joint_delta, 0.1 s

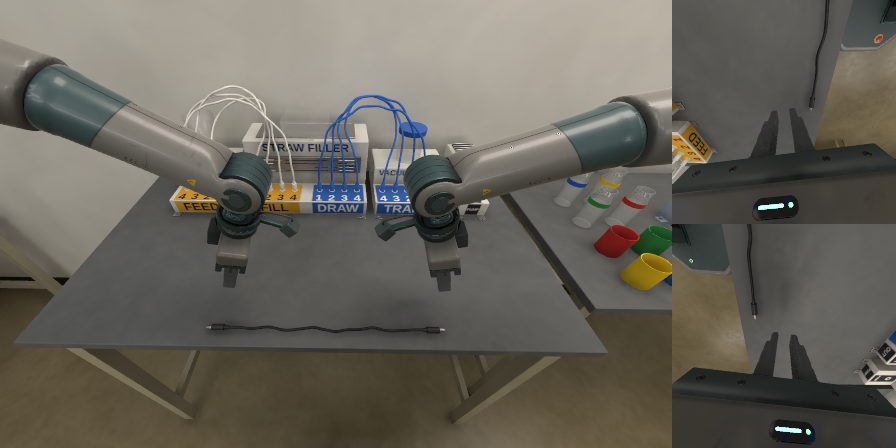R joints 108 33 -114 129 -89 89 7, 471 -215 99, 5 -33 -94, 99 -6 8, 22. L joints 118 30 -127 129 -86 79 9, 470 229 102, 5 34 -94, -99 -12 -9, 22. Torso joints 699. Base. Camera 139 1 569, 73 1 -69, 2 -100 0

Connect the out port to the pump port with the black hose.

R471395476527532541580500 L457464489551495557534500 B500500500
